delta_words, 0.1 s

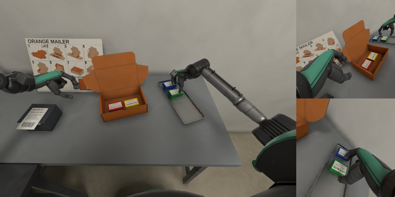R 168 495 550, 0 100 0, -28 0 96, 63, tips 15 8 124, 24 85 125, 7 86 126, -10 40 66, -22 39 60. L -309 375 385, 37 92 13, -20 21 -96, 32, tips 15 -23 125, 24 -70 125, 6 -71 125, -10 -40 66, -22 -39 59. Base. Head -16 46. Camera 1415, 1 73 68, 100 -1 0

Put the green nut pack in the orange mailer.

R left 1 down 23 near 1 tipaway 0 open 1t500499500i500500500m500500500r500500500l500500500 L right 0 close 1t500500500i500500500m499500500r500500500l500500500 B500500500
